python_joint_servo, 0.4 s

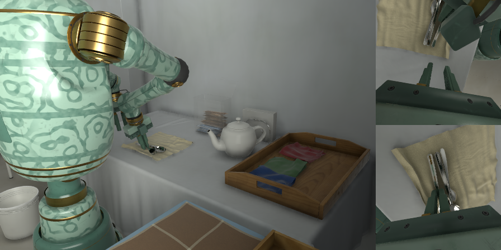R joints 76 -7 -118 82 74 -77 45, 390 86 20, 28 3 -96, 95 -13 28, 7. L joints 46 57 -67 115 90 -83 -13, 379 221 79, 1 -25 -97, -100 0 -1, 28. Torso joints 347. Base. Camera -332 -884 495, 68 66 -31, 69 -72 -5
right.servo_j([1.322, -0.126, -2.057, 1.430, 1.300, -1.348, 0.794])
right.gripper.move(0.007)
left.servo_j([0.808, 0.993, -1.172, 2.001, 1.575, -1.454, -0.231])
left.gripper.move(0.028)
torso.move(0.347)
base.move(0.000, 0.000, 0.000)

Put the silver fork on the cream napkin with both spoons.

right.servo_j([1.360, -0.110, -2.016, 1.450, 1.402, -1.364, 0.724])
right.gripper.move(0.005)
